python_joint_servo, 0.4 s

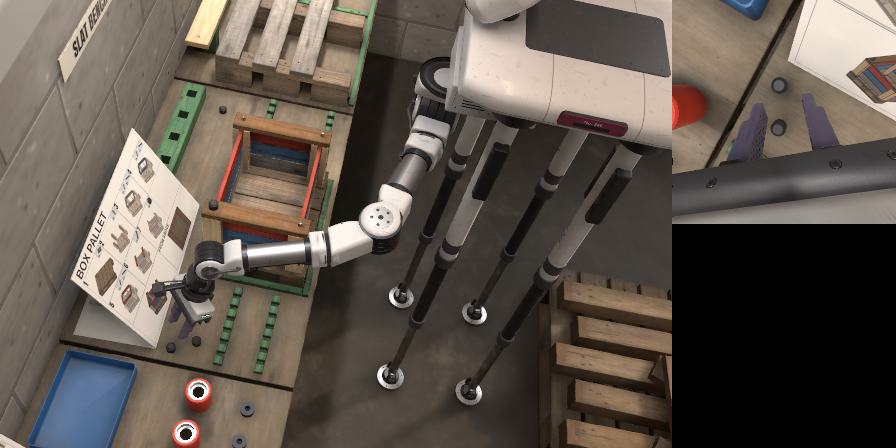R joints -82 85 94 64 104 64 -29, 717 549 78, 27 27 -93, 68 -73 -2, 37. Torso joints 683. Base. Camera 413 1268 1583, 0 -59 -81, -98 -17 12
arm.servo_j([-1.425, 1.476, 1.648, 1.118, 1.822, 1.122, -0.507])
arm.gripper.move(0.037)
torso.move(0.683)
base.move(0.000, 0.000, 0.000)

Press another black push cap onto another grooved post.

arm.servo_j([-1.415, 1.443, 1.658, 1.073, 1.847, 1.067, -0.518])
